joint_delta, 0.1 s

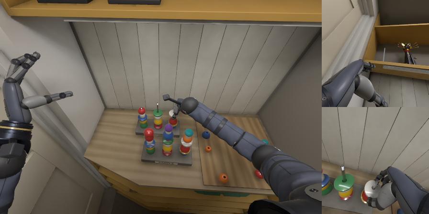R joints 30 33 -40 92 15 -66 73, 616 -225 173, 14 25 -96, 87 -49 0, 32, tips 15 14 124, 15 76 126, 6 45 62, -10 42 56, -22 42 51. L joints 4 34 -4 132 -11 -10 89, 517 182 554, 72 -69 -3, -41 -39 -82, 96, tips 15 12 123, 21 -106 124, 4 -106 125, -13 -107 122, -28 -104 102. Torso joints 896. Camera 127 -20 787, 66 -17 -73, -25 -97 0

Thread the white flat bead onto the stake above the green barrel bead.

R497498499494496507501485t501518497i502482496m500500500r500499501l500500500 L501500500499500500500500
